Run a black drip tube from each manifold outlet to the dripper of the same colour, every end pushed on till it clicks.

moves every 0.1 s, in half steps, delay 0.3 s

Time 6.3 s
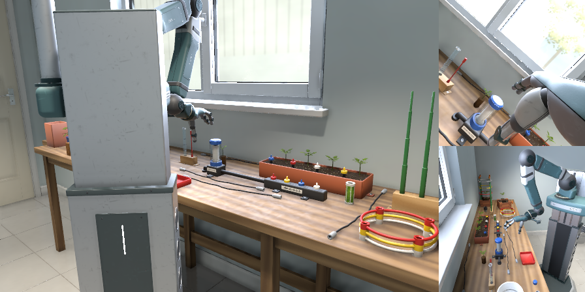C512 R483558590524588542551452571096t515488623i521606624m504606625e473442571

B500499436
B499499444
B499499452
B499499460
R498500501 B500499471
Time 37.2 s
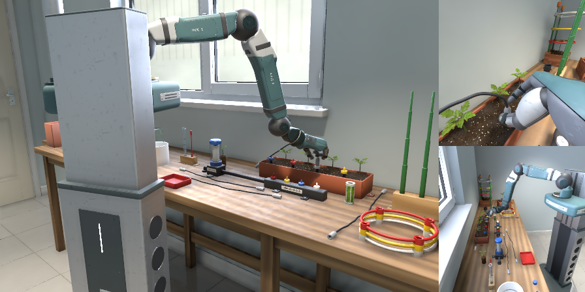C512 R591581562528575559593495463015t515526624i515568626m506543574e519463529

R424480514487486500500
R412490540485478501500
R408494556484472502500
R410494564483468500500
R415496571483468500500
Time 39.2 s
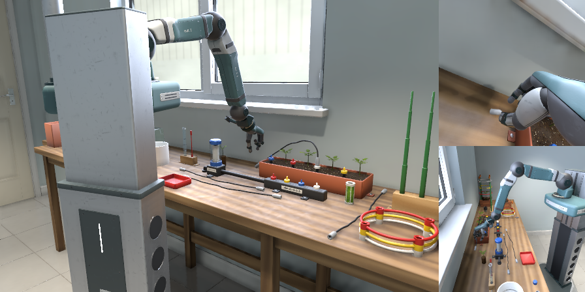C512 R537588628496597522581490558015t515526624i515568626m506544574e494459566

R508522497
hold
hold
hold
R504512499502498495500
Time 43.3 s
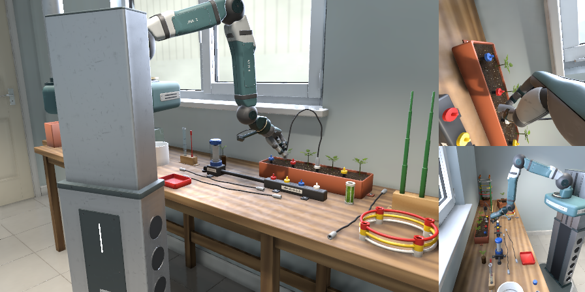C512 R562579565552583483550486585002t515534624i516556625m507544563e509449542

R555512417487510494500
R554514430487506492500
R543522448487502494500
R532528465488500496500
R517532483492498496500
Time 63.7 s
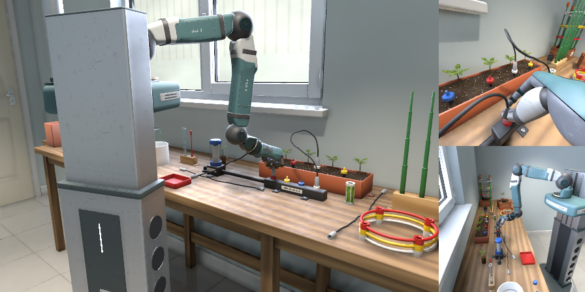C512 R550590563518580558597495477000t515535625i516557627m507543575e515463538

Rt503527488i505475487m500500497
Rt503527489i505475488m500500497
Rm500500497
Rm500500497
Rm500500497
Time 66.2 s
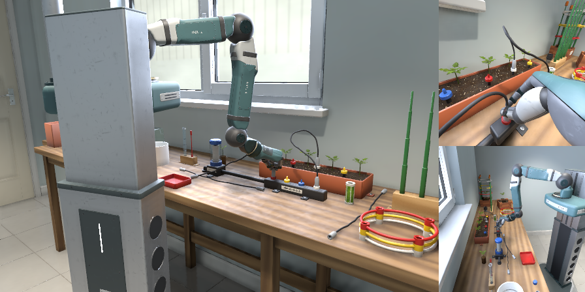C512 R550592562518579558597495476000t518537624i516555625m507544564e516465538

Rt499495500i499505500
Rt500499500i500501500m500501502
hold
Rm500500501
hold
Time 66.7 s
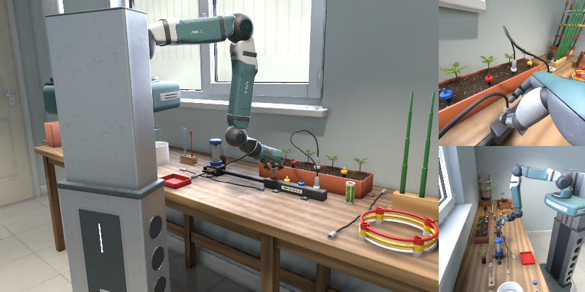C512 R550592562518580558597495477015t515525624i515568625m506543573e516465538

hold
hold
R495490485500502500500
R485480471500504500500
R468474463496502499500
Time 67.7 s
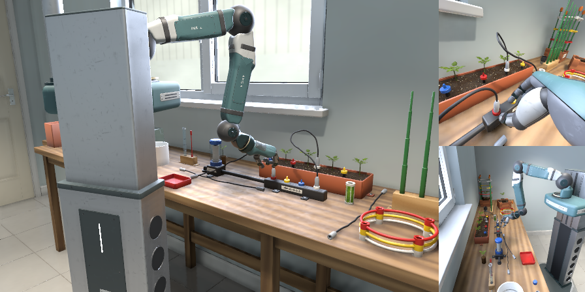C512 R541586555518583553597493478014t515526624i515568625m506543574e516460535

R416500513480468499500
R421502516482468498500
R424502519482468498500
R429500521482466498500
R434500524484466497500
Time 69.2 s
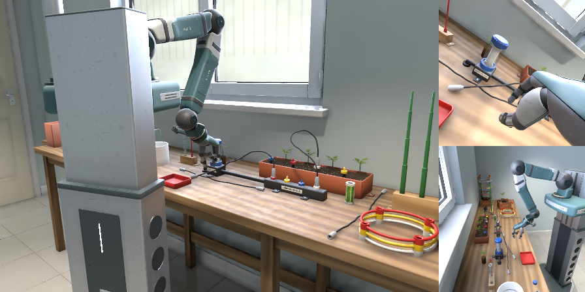C512 R486587570498599514573492567014t515526624i515568625m506543574e492457566

R460508548489466493500
R461510552491466493500
R465512555491466493500
R468522554491470493500
R474532547492474494500
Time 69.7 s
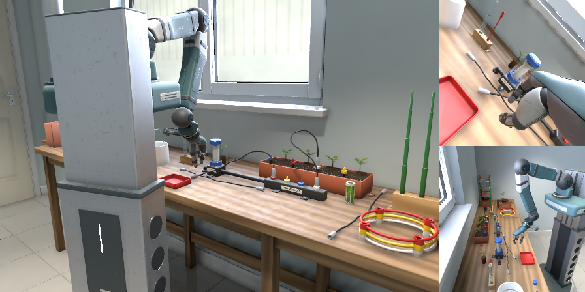C512 R475589581502600504547496588014t515526624i515568625m506543574e478454575

R483538529496484495500
R492536513499492498500
R496522506500498500500
R498508501
hold
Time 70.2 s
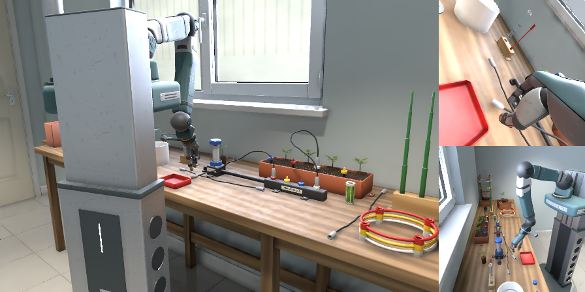C512 R469597592508600498526500597014t515526624i515568625m506543574e468457581

hold
R502508512
R504520522501502502500
R504528522
R504528518t500505500i500496500
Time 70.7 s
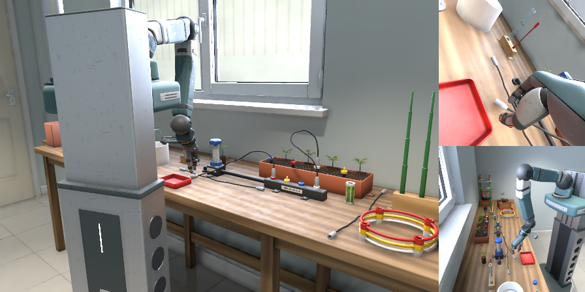C512 R469599593507600498526500597014t515526624i515568625m506543574e468460582

R503528509
R501526502i500496500
R499516498t500504500i500496500
Rt500504500i500496500
Rt500504500i500496500
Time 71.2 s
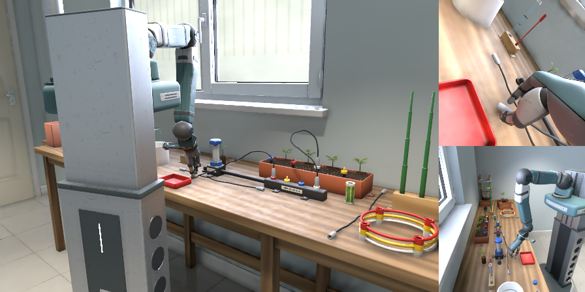C512 R470607597506600498526500597009t515530624i516565625m506543574e468466583

Rt500504500i500495500
Rt500500499i500499500m500500499
R500500500501502502500
R503500501503514508500t500500499i500500499m500500498
R505500502505526515500
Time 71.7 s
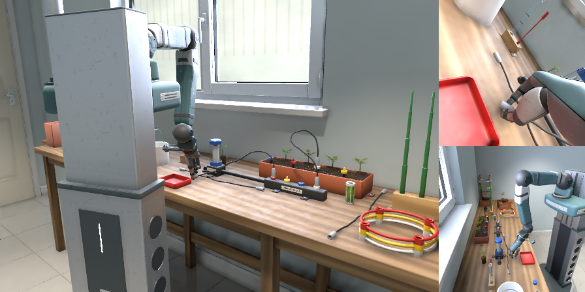C512 R470608597506600499526500596003t515534625i515561626m506543574e468468583

R505500502507530519500t500502500
R504502501509532520500i500499500
R504502501511532519500
R504500501511530519500
R506500500512530517500
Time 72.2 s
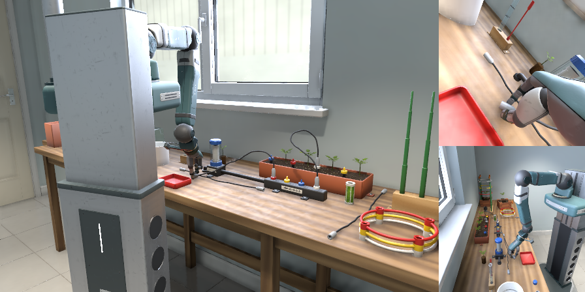C512 R470608598495600503543500590004t515533624i516561625m506543573e469468583

R506502500515530518500
R504502501517530517500
R504502499517528517500
R504502499519528517500
R504504499521528516500
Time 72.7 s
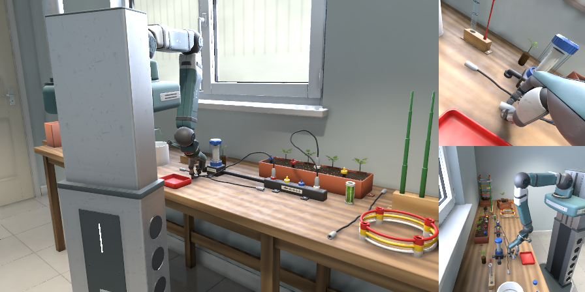C512 R471608598480596518568500574004t515533624i515561625m506543573e472472582

R504504499522526515500
R502504499524524515500
R502504499525524517500
R502504499527522516500
R502506499528520513500
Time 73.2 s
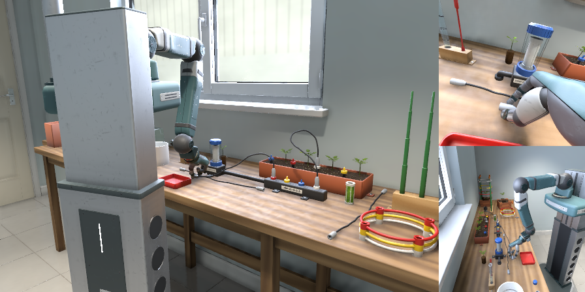C512 R471609599473587542584500554004t515533624i516561625m506543573e473479582

R502506499530518513500
R502506499532516512500
R503506501532514512500
R503504501520508508500
hold
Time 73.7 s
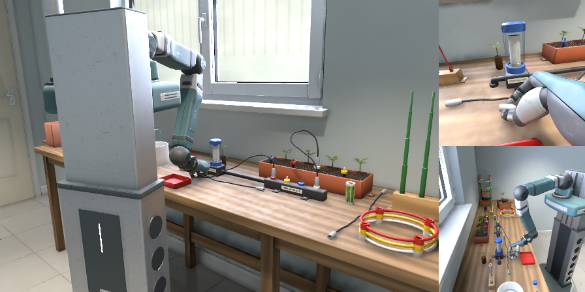C512 R472609600473568568593500537004t515533624i516561625m506543573e473491581

hold
R500500500500500500500
Rt500503499i500497499
Rt501506498i501494498m500500498
R502498499t501510497i502490497m500500497
R502484499499500498500m500500497
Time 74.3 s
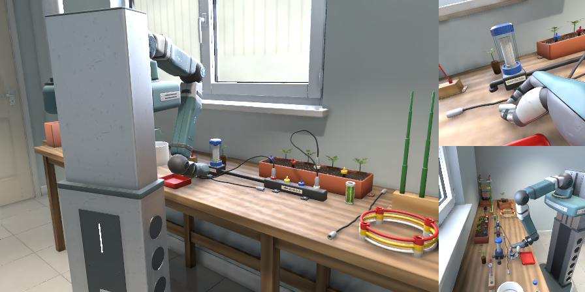C512 R472609601474559577595500532004t515534624i515561625m506543573e473499579

R502468499498498494500m500500497
R511456496494496489500t501510497i501491497m500500497
R524450491490498484500i501490497m500500497
R542448487484498478500t501511497m500500497
R556450484479498471500m500500497
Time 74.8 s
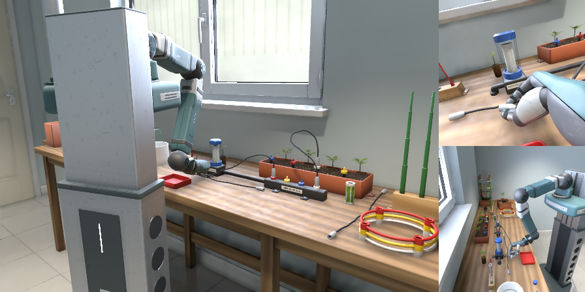C512 R472606600474560576594499533002t515535624i516559625m506544569e473496580

R565454481478496469500t501512496i502489496m500500497
R570456481477496470500
R573456484475496471500t501513496i502488496m500501498
R577458485475496473500i502487496
R585462489475496473500t502514495i502487495m500501499
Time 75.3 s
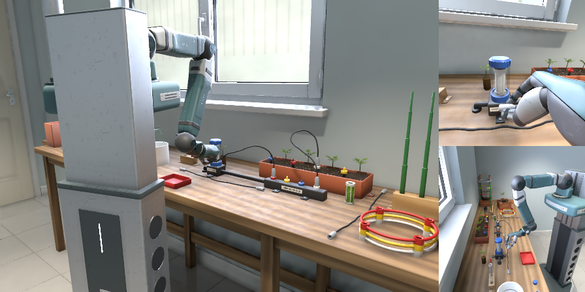C512 R487592596489577563591482537002t515535624i516559625m506544564e483478577

R590466491473496473500
R597470493472494476500t502516495i502485494
R602474493470494477500t502517494
R599478492470492477500t502519493i503483493
R597480491471490478500t502522492i503481492
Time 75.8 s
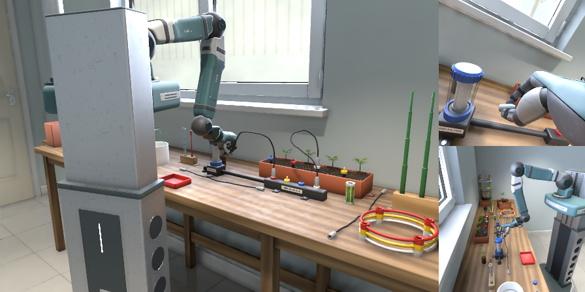C512 R510582592509590543583470547002t515535624i516558625m506545563e494460566

R592482490469490479500
R591482489469488479500
R589484487470486481500t503521492
R586486486469486484500
R586486486469486484500
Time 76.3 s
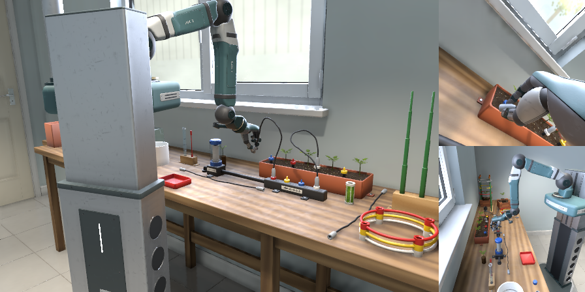C512 R536577589525595518571469563001t515535624i516558625m506545563e500449555

R584486485471484483500
R581488482471484483500
R574494480471484485500
R557506482477486489500
R539518484482490492500
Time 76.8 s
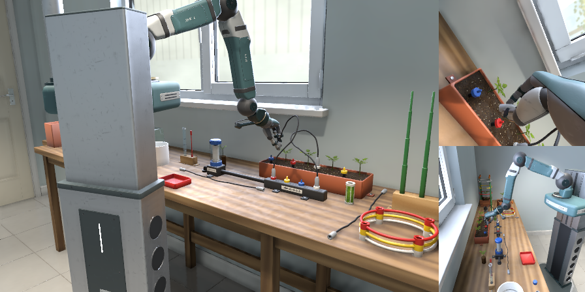C512 R560573585540592496557479579001t515535624i516558625m506545563e504445548

R518528491490494495500
R505528496495496498500
R500518500
hold
hold
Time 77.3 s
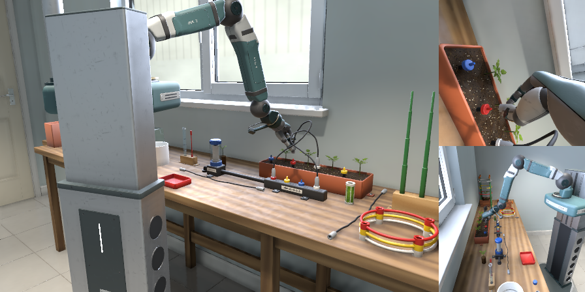C512 R572577581548586485548489587001t515535624i516558625m506545563e508450545

hold
hold
R499506498499496496500
R497512499497494492500
R497516499498496494500
R500516500499498496500
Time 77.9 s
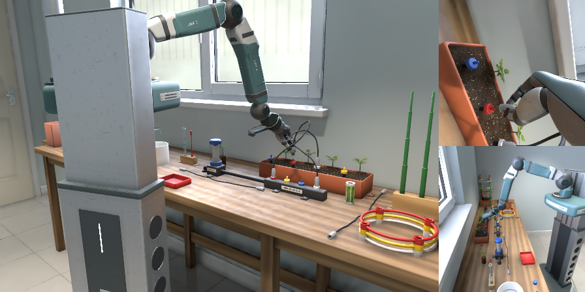C512 R572579581548586484547489588001t515535624i516558625m506545563e508452546

R500516500
R500514500
R499514498
R497516499
R497514499
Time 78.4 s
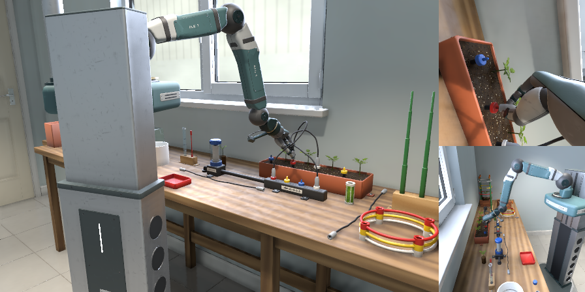C512 R572583581552584485544489589001t515535624i516558625m506545563e509456546

hold
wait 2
R500504500t502512496i502489496
R500500500t500501500i500499500
R500496500497498499500t500498500i500502500
R501490502497496497500t500497500i500503500
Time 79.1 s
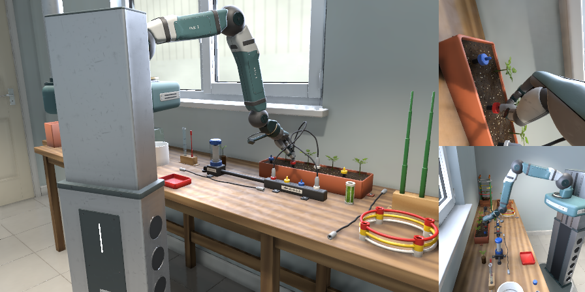C512 R572584581553583485544488589001t514536624i516558625m506545563e510458547

R501482502494494496500
R500478500494492494500
R500484500t500499500m500500501
Rt500498500m500499505
Rm500499504
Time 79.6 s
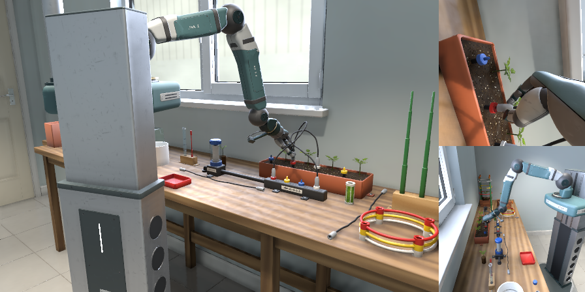C512 R572582581555582484541490591006t514533624i516562625m506545563e509456546

Rt501498500i500501500m500499507
Rt501504500i500496500m500500508
hold
hold
Rt500504500i500496500
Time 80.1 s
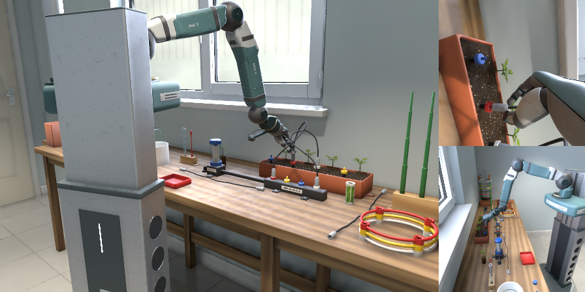C512 R572580581557581484539491592007t514531624i516562625m506544567e509454546

Ri501496500
Rt500499500i500497500
Rt500506498i501493497m500500499
Rt502515495i503485494m500500497
Rt503523491i504479490
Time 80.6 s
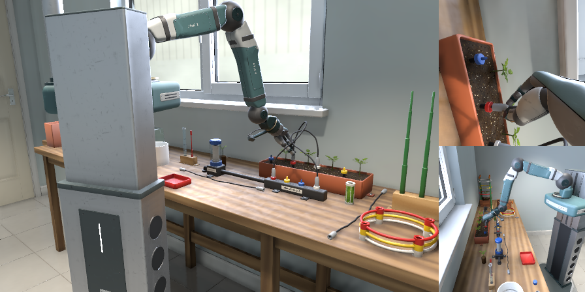C512 R572580581557581484539491592001t515535624i516558626m506544574e509454546

Ri504479490m500500497
Rt502523490i503477489m500500497
Rt502523490i504477489m500500497
Rm500500497
Rm500500497
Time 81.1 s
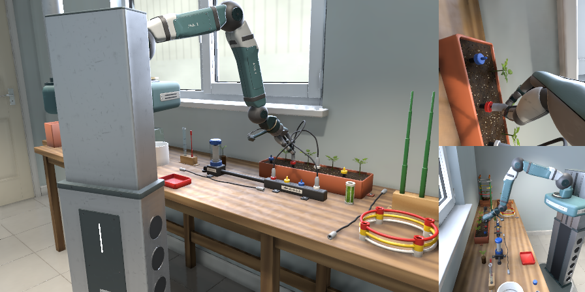C512 R572580581557581484539491592000t516537624i517556625m506544571e509454546

R500502500t503523490m500500497
R500508500
R501512497m500500497
R499520496
R498526494498500501500
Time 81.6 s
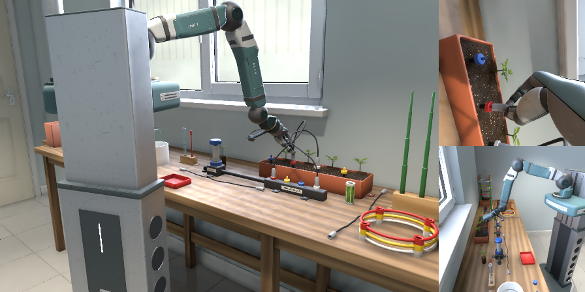C512 R572580581557581484539491592000t515538623i516556625m507544566e509454546

R496528495m500501498
R496530495
hold
hold
R502516499
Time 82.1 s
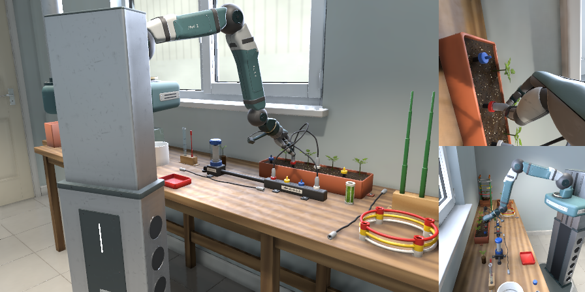C512 R572582581558580484539490592000t513538623i516557625m507545563e509457547

R501508502
R501504502499500503500t504514494i503484493m500500502
R503500501t502500499i500499498m500499506
R501498502t501490501i499509500m500497508
R500500500t501489501i499511501m499499508
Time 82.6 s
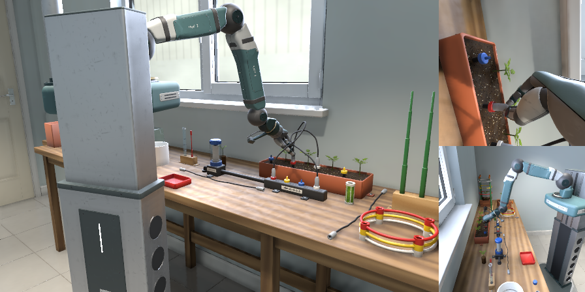C512 R572582581557580484539491592000t514538623i516557625m507545562e509456547

Rt501489501i499511501
Rt500495501i499505501m500501503
Ri500501500m500500502
Rt500501500m500500502
R498498501
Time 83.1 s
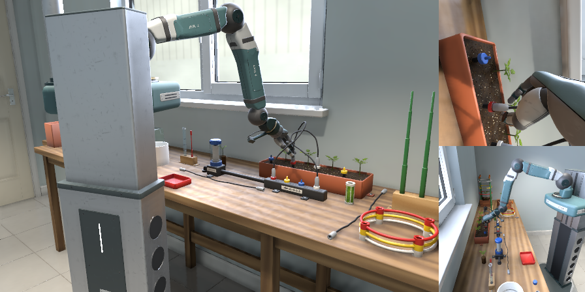C512 R572582581557581484539491592014t515526624i515567625m506544572e509456547

R485488505500498500500
R471478513500494500500
R461468527500492500500
R457460534500490500500
R447464525500490500500
R436474506499492503500
